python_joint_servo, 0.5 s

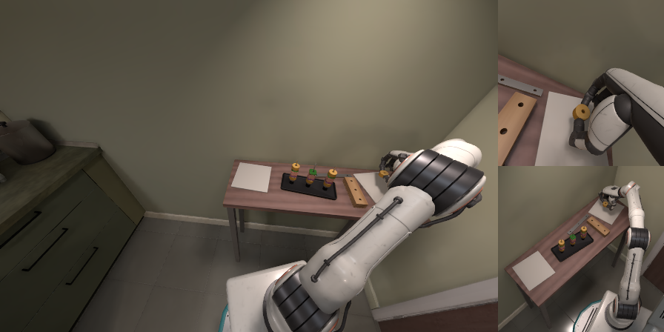R joints 69 39 72 23 56 -76, 436 -632 82, 5 7 -100, 89 -45 1, 15, tips 24 42 154, 25 94 156, 9 62 91, -14 59 81, -31 60 73. Torso joints 491. Base. Camera 21 136 683, 71 -15 -69, -21 -98 0
arm.servo_j([1.201, 0.681, 1.258, 0.398, 0.979, -1.322])
arm.gripper.move(0.015)
arm.move_thumb(0.024, 0.042, 0.154)
arm.move_index(0.025, 0.094, 0.156)
arm.move_middle(0.009, 0.062, 0.091)
arm.move_ring(-0.014, 0.059, 0.081)
arm.move_little(-0.031, 0.060, 0.073)
torso.move(0.491)
base.move(0.000, 0.000, 0.000)

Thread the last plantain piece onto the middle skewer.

arm.servo_j([1.091, 0.389, 1.577, 0.394, 0.898, -1.204])
arm.gripper.move(0.000)
arm.move_thumb(0.025, 0.045, 0.153)
arm.move_index(0.025, 0.089, 0.154)
arm.move_middle(0.009, 0.064, 0.089)
arm.move_ring(-0.014, 0.061, 0.079)
arm.move_little(-0.030, 0.060, 0.072)
